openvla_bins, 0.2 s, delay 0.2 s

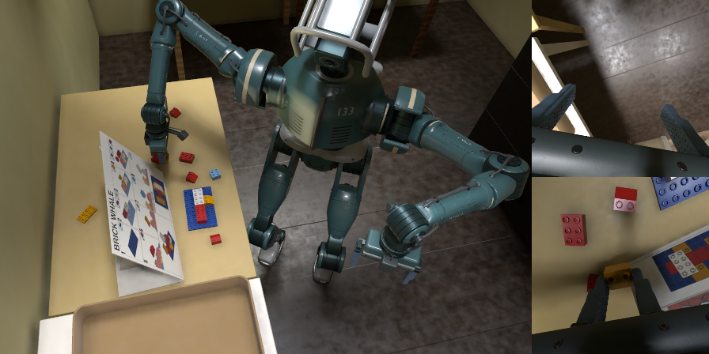R -346 -69 1521, -4 59 81, 3 81 -58, 31. L 260 212 1025, -4 59 81, 94 29 -16, 110. Base. Camera 1292, 4 -59 -81

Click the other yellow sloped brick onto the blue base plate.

128 128 128 128 128 128 1 128 128 128 128 128 128 255 128 136 131
